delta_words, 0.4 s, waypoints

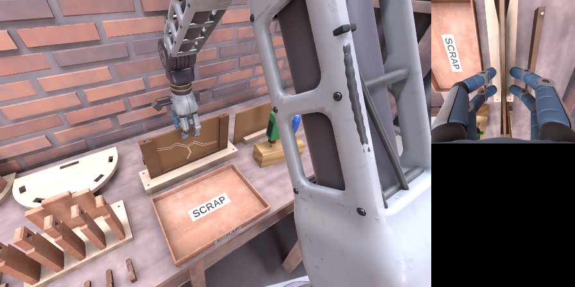R -96 402 519, 0 100 1, -51 -1 86, 23, tips 19 -19 147, 18 20 146, -18 19 147, -18 -20 146. Base. Head -12 41. Camera 581, 0 66 75, 100 0 0

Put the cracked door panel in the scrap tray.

R right 3 down 4 away 1 tipaway 0 close 17t500510500i500492500m500492500r500507500 B500500500 E501500
